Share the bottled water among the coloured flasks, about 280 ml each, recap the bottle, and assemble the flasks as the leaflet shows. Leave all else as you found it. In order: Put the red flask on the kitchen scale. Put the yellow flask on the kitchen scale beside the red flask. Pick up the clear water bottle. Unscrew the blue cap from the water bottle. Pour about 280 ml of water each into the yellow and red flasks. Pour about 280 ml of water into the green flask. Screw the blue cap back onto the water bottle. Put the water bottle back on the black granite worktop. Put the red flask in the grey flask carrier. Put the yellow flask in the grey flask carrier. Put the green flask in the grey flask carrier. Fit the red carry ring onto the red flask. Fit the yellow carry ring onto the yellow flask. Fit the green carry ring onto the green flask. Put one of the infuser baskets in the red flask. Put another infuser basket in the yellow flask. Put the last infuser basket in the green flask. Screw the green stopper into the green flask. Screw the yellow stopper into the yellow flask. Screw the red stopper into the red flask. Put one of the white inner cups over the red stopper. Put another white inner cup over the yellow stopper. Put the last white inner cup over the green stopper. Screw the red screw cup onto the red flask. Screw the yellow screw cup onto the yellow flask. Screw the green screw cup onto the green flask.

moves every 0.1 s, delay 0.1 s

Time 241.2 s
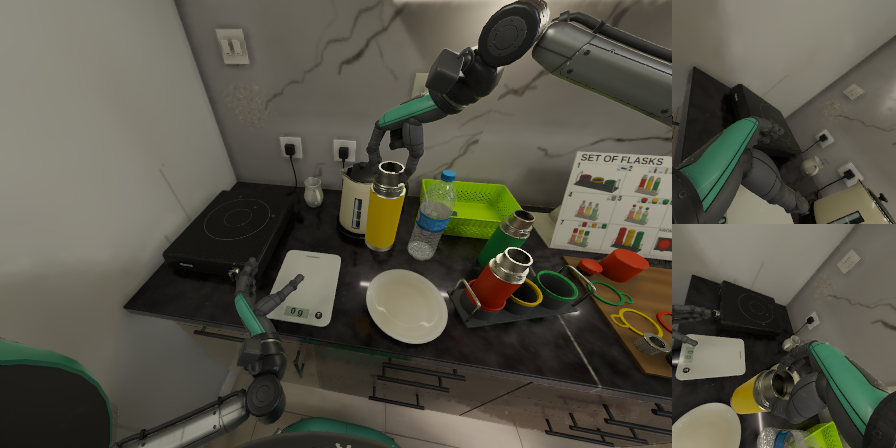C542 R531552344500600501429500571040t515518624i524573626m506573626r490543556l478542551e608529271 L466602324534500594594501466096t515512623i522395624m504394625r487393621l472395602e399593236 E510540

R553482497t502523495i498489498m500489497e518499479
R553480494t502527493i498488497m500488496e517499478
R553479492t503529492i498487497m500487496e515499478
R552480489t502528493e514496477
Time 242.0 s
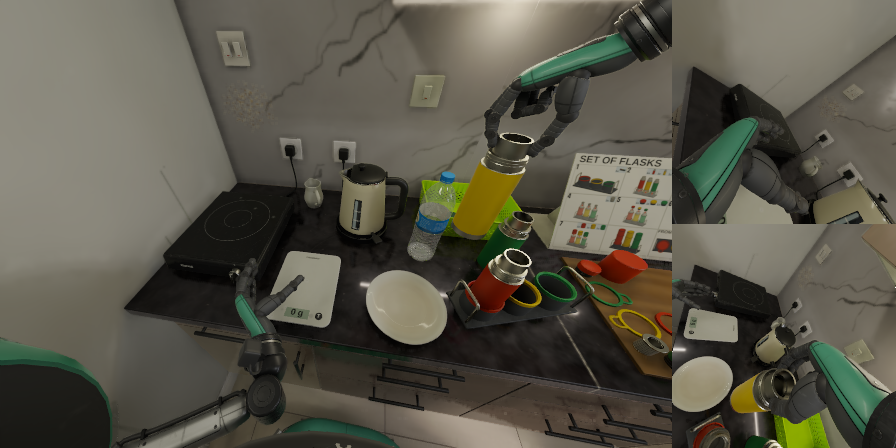C542 R576536338500600501429499571039t515519624i524573626m506573626r490543556l478542551e621528253 L466602324534500594594501466096t515512623i522395624m504394625r487393621l472395602e399594237 E510540

R551489484t502521495
R549497484i499490498m500490497
R546507485t501520496
R540519487t501519496e507505479
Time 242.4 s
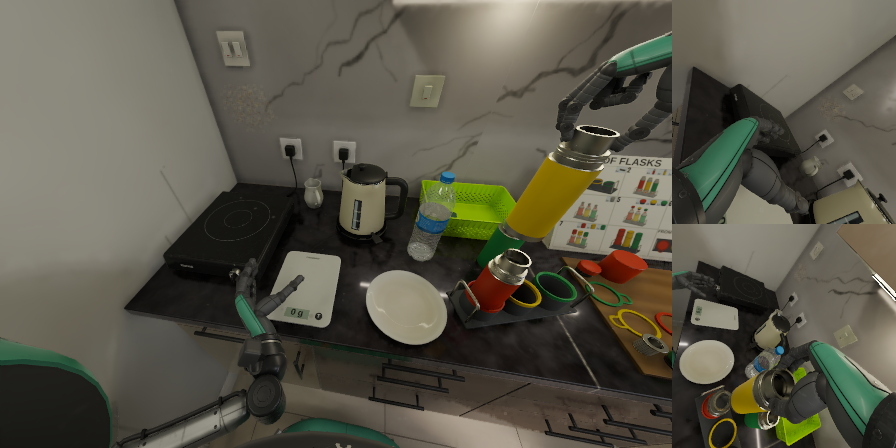C542 R598534331500600501429499571039t516519624i524573626m506574626r490543556l478542551e624530244 L466602324534500594594501466096t515512623i522395624m504394625r487393621l472395602e399594237 E510540

R533529490
R523538493
R515545495t501521496
R509546497t501521495
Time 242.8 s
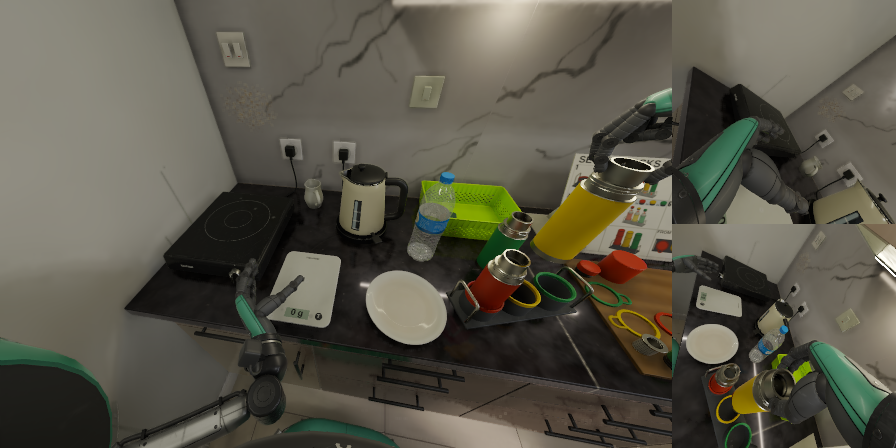C542 R611549327500600500429500571039t516519625i524573626m506573626r490543556l478542551e627534235 L466603324534500594594501466096t515512623i522395624m504394625r487393621l472395602e399594237 E510540

R504544498
R501538499
R499531499
R500522500
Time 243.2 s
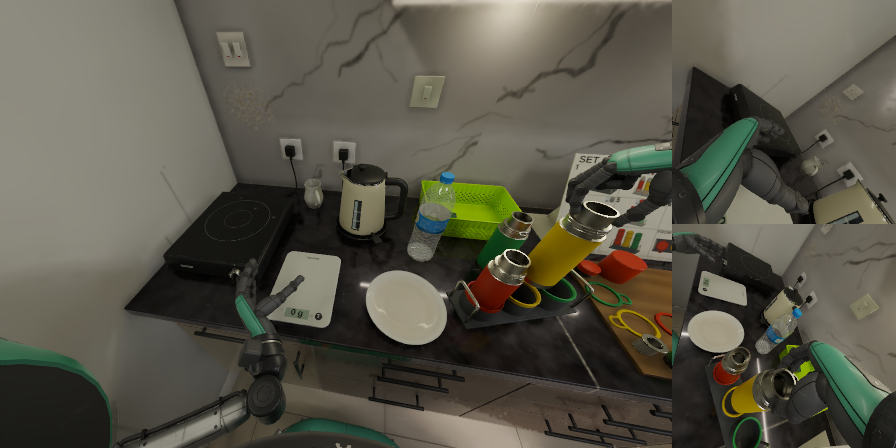C542 R613567327500600500429500571039t516519625i524573626m506574626r490543556l478542551e628538230 L466603324534500594594501466096t515512623i522395624m504394625r487393621l472395602e399594237 E510540

R499515500t501522495i498489498m500489497
R499508499
R499504499t501521495
hold
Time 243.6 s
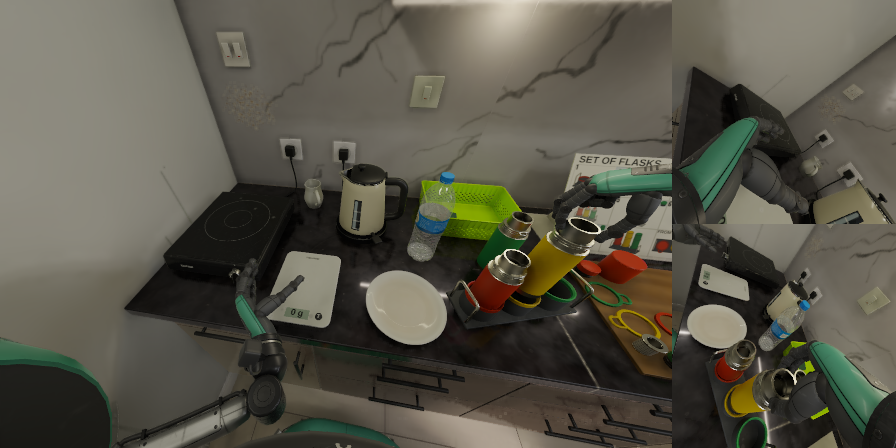C542 R613574327500600500429500571039t516519625i524573626m506574626r490543556l478542551e628538229 L466603324534500594594501466096t515512623i522395624m504394625r487393621l472395602e399594237 E510540

R500498500
hold
Rt501520496m500490497
hold
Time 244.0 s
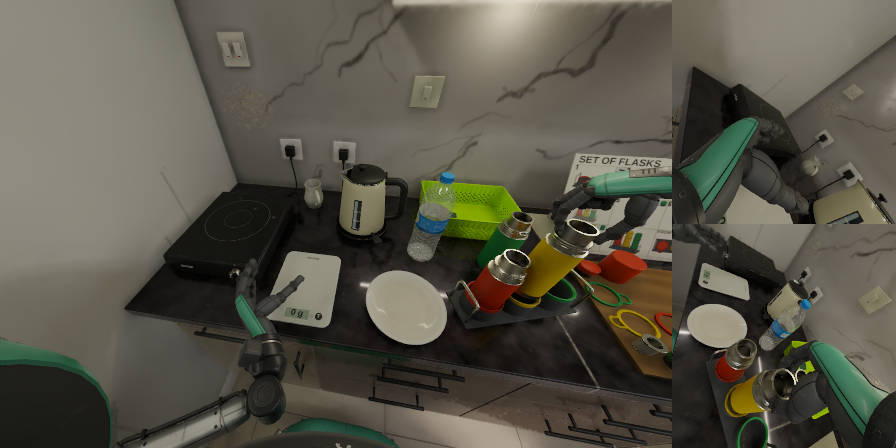C542 R613574327500600500429500571039t516519625i524573626m506574626r490543556l478542551e628538229 L466603324534500594594501466096t515512623i522395624m504394625r487393621l472395602e399594237 E510540

hold
R499497499
hold
hold
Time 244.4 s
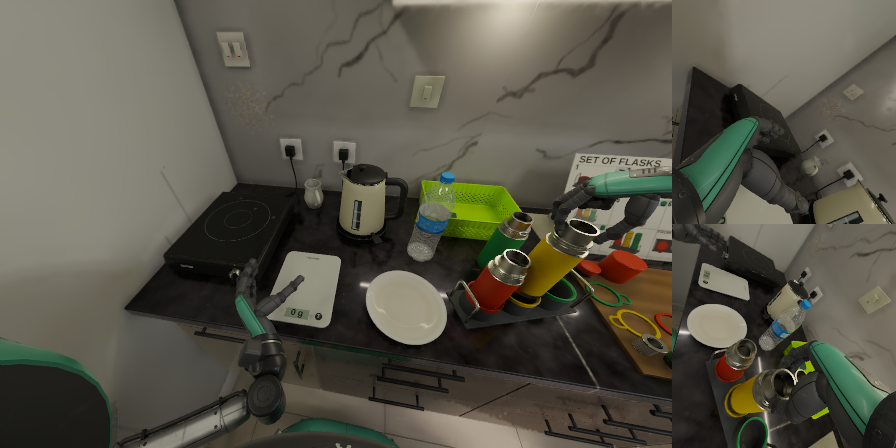C542 R613574327500600500429500571039t516519625i524573626m506574626r490543556l478542551e628538229 L466603324534500594594501466096t515512623i522395624m504394625r487393621l472395602e399594237 E510540

hold
Rt500519496i499490498
hold
hold
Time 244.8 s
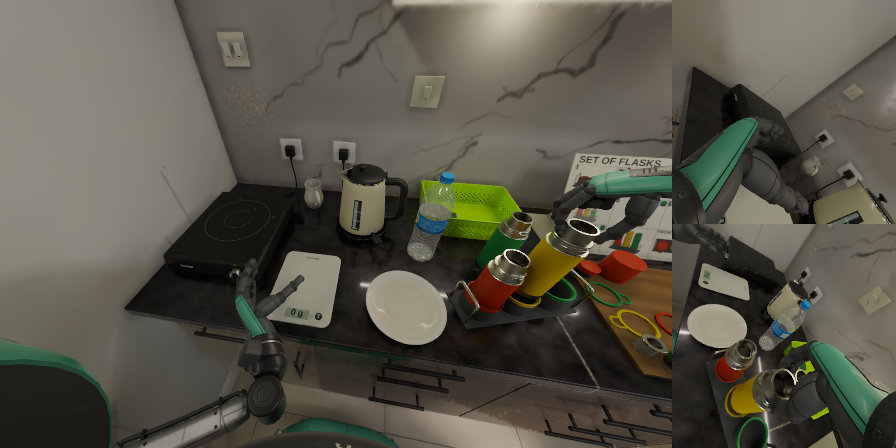C542 R613574327500600500429500571039t516519625i524573626m506574626r490543556l478542551e628538229 L466603324534500594594501466096t515512623i522395624m504394625r487393621l472395602e399594237 E510540

hold
hold
hold
hold
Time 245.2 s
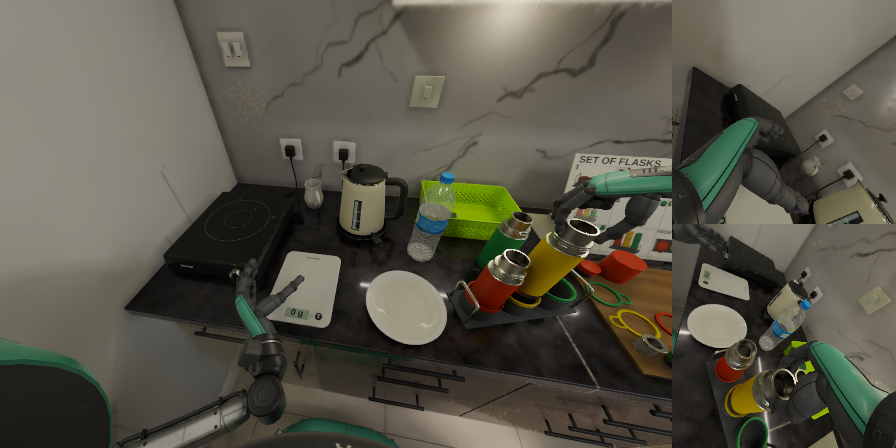C542 R613574327500600500429500571039t515519625i524573626m506574626r490543556l478542551e628538229 L466603324534500594594501466096t515512623i522395624m504394625r487393621l472395602e399594237 E510540

hold
hold
hold
hold
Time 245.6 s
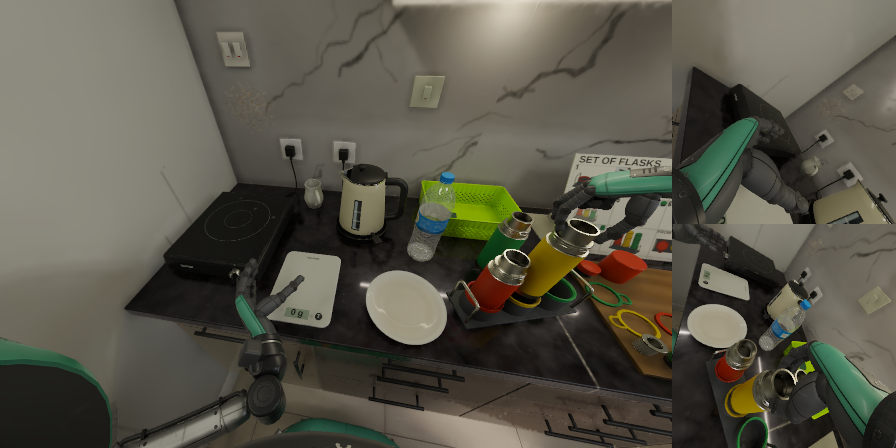C542 R613574327500600500429500571039t515519625i524573626m506574626r490543556l478542551e628538229 L466603324534500594594501466096t515512623i522395624m504394625r487393621l472395602e399594237 E510540

hold
hold
hold
hold
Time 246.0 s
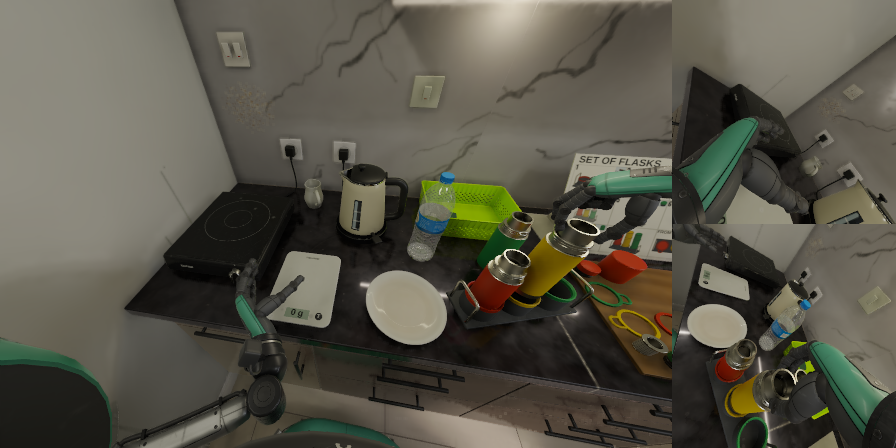C542 R613574327500600500429500571039t515519625i524573626m506574626r490543556l478542551e628538229 L466603324534500594594501466096t515512623i522395624m504394625r487393621l472395602e399594237 E510540

hold
hold
hold
R499500499
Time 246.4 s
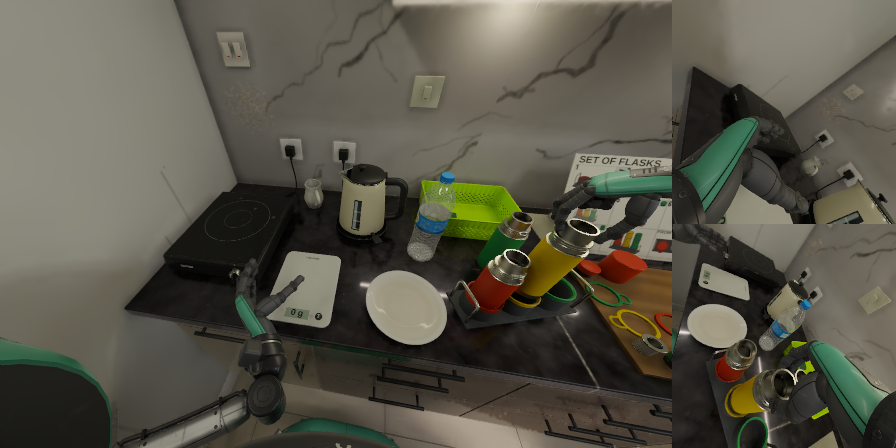C542 R613574327500600500429500571039t515519625i524573626m506574626r490543556l478542551e628538229 L466603324534500594594501466096t515512623i522395624m504394625r487393621l472395602e399594237 E510540

R499502499
R500503499
R500502499
R499502499
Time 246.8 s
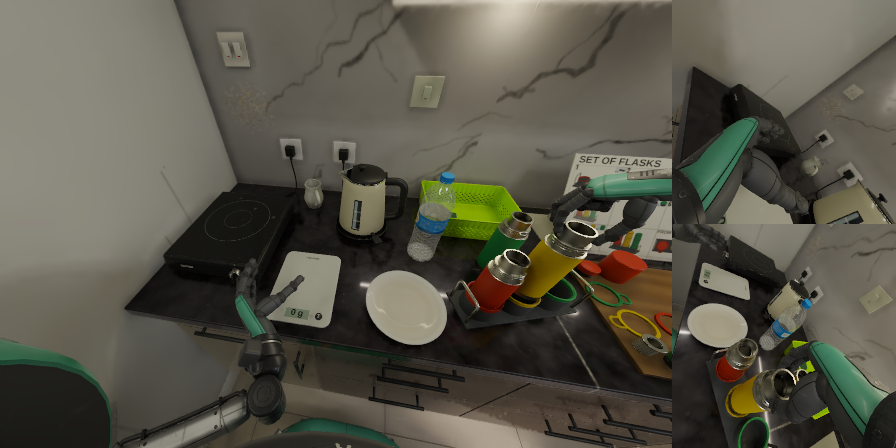C542 R613576326500600500429500571039t515519625i524573626m506574626r490543556l478542551e628539229 L466603324534500594594501466096t515512623i522395624m504394625r487393621l472395602e399594237 E510540

R499503499t502519496i498490498
R499505499
R500507499
R500508500
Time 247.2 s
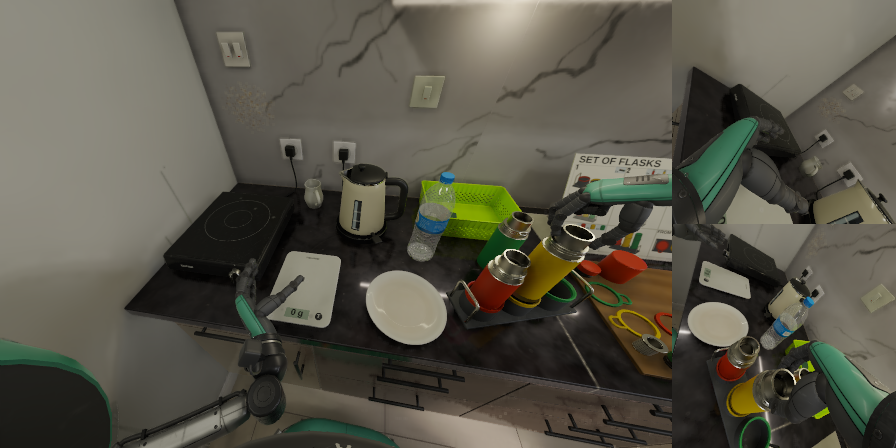C542 R613578326500600500429500571039t515519625i524573626m506574626r490543556l478542551e628539228 L466603324534500594594501466096t515512623i522395624m504394625r487393621l472395602e399594237 E510540

R499510500t501521496
R499514500
R500517499
R500517499
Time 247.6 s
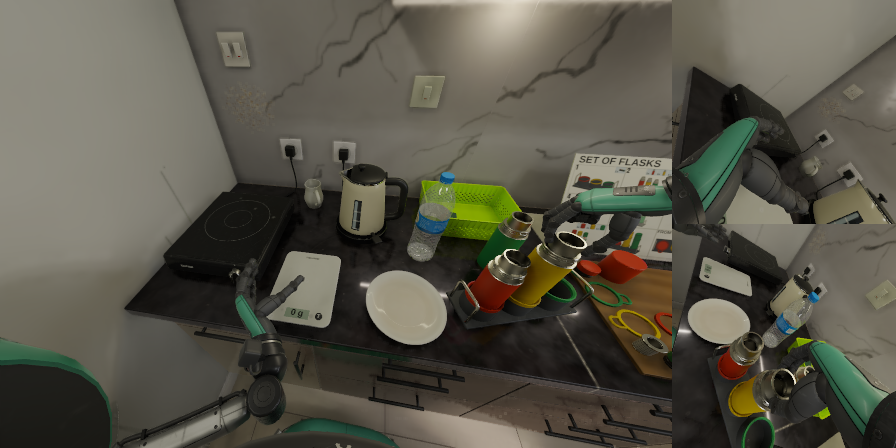C542 R613584326500600500429500571039t515519625i524573626m506574626r490543556l478542551e628540228 L466603324534500594594501466096t515512623i522395624m504394625r487393621l472395602e399594237 E510540

R499515499t501519496
R499511500t501517496i499491498m500491497
R499507500
R499502500t501516496
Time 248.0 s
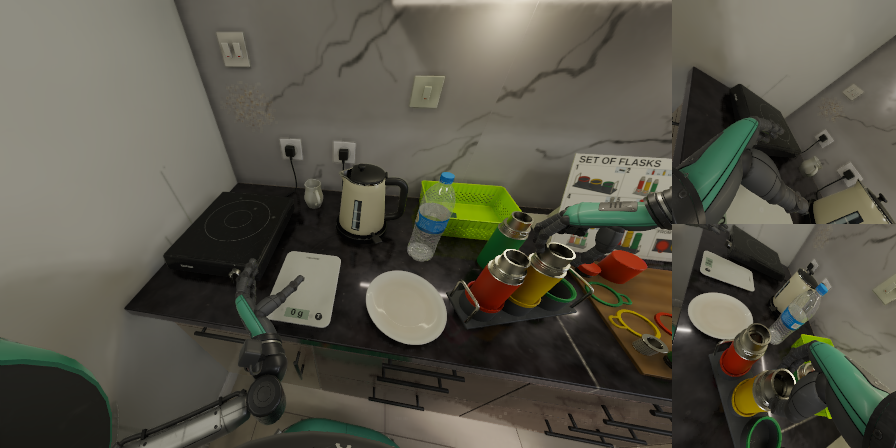C542 R613591326500600500429500571040t516519625i524573626m506573626r490543556l478542551e628541228 L466603324534500594594501466096t515512623i522395624m504394625r487393621l472395602e399594237 E510540

Rt501520496
Rt501525494i498489497m500489496
Rt502528493i498487497m500487496
hold
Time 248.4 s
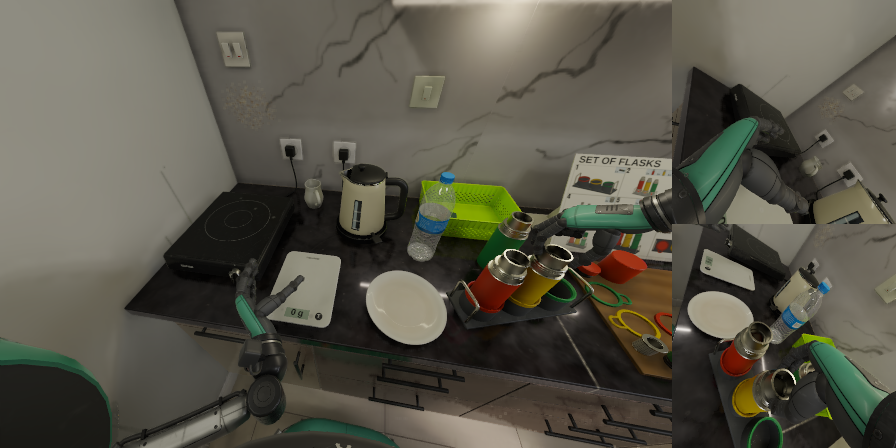C542 R613592326500600500429500571039t515519624i523573625m506573625r490543556l478542551e628541228 L466603324534500594594501466096t515512623i522395624m504394625r487393621l472395602e399594237 E510540

Rt502529492i498486497
hold
Rt502527493
Ri499487497
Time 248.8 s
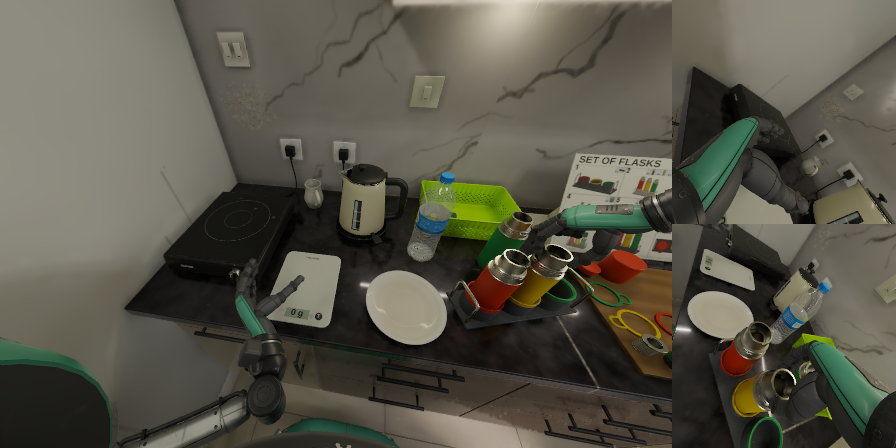C542 R613592326500600500429500571039t515519624i523573625m506573626r490543556l478542551e628541228 L466603324534500594594501466096t515512623i522395624m504394625r487393621l472395602e399594237 E510540

Rt501525494
Rt501524494i499488497m500488496
Rt501523495i498489498 E498500
E484496
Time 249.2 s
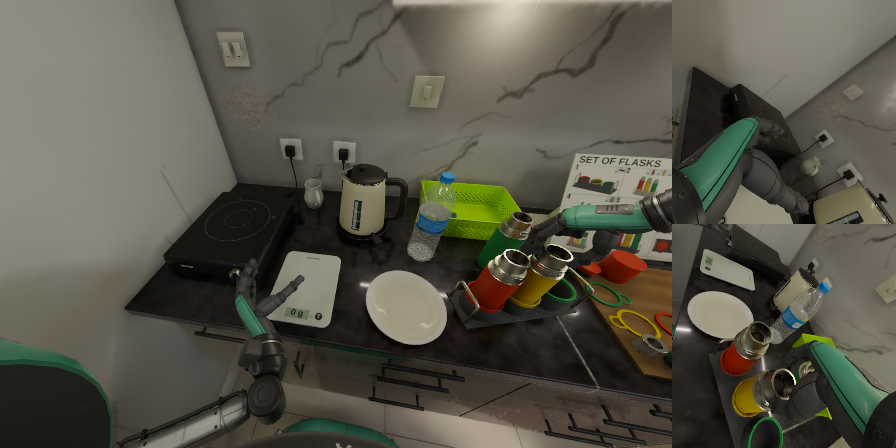C542 R613592326500600500429500571039t515519624i524573625m506573626r490543556l478542551e628541228 L466603324534500594594501466096t515512623i522395624m504394625r487393621l472395602e399594237 E510540

E457489
E423480
E392472
E373467
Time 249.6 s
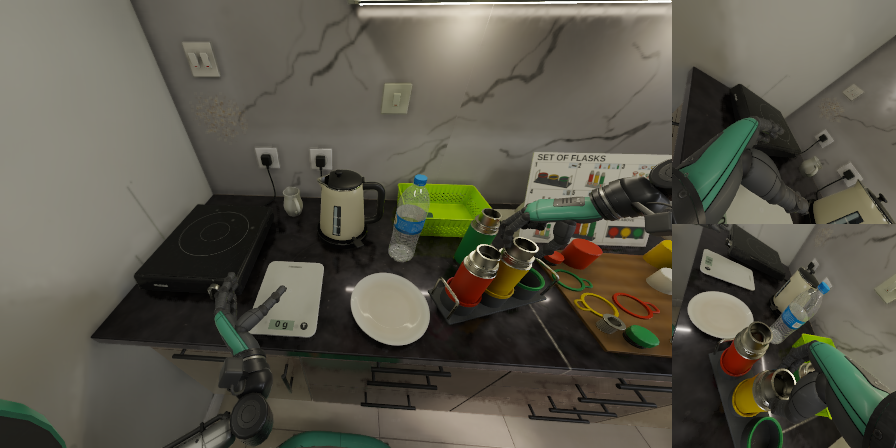C539 R591592346500600500417500555039t515519625i523573626m506573626r490543556l478542551e626542253 L448604315515500599599501485096t515512623i522395624m504394625r487393621l472395602e400595216 E498537

E370466
E384469
E413477
hold
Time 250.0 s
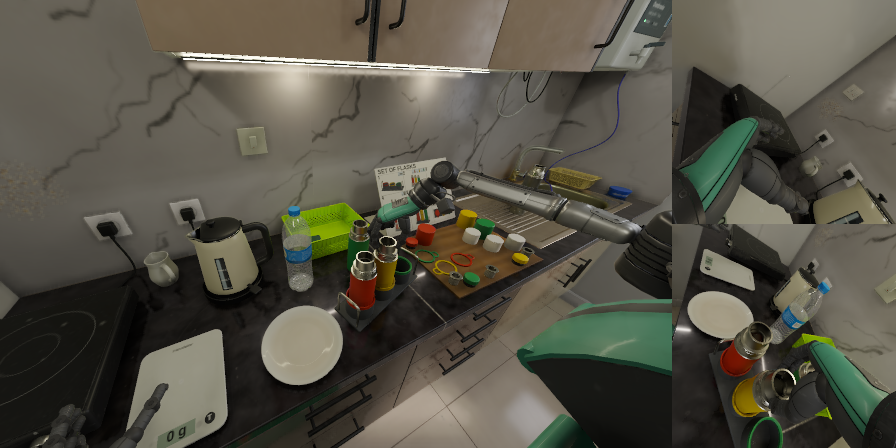C531 R520595375500600500400500506039t515519625i523573626m506573626r490543556l478542551e597545312 L412607276463500593593501537096t515512623i522395624m504394625r487393621l472395602e421598166 E468529

hold
hold
hold
hold
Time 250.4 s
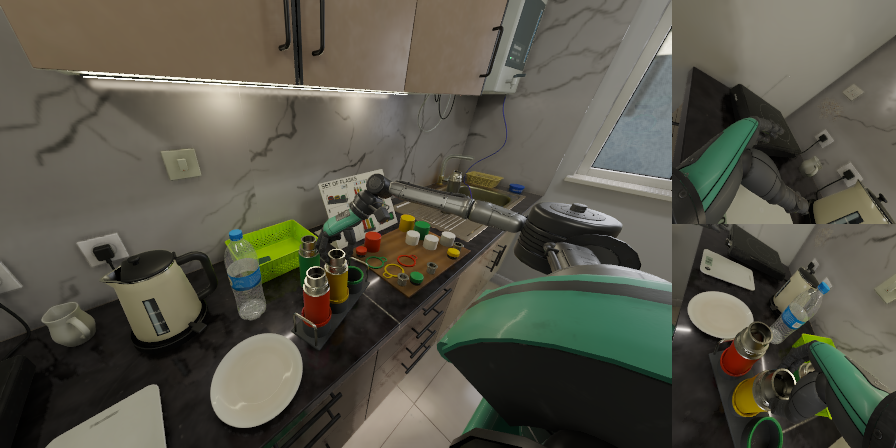C529 R502596376500600500400500493039t515519625i523573626m506573626r490543556l478542551e586546323 L407607265452500588588501548096t515512623i522395624m504394625r487393621l472395602e429598157 E461527

hold
hold
hold
Rt500521495m500490497
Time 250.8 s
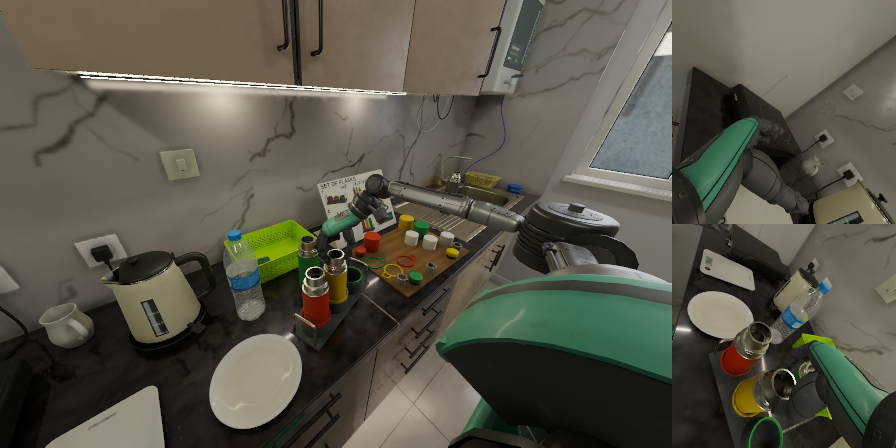C529 R502596376500600500400500493039t515519625i523573626m506573626r490543556l478542551e586546323 L407607265452500588588501548096t515512623i522395624m504394625r487393621l472395602e429598157 E461527

Ri499490498
R500500500t500514497i499493499m500493498 L500499501500500501500
Rt500504500i500498500m500498500 L503494504500502504500
R500499500t501499500i500501500m500501500 L506488508500505508500
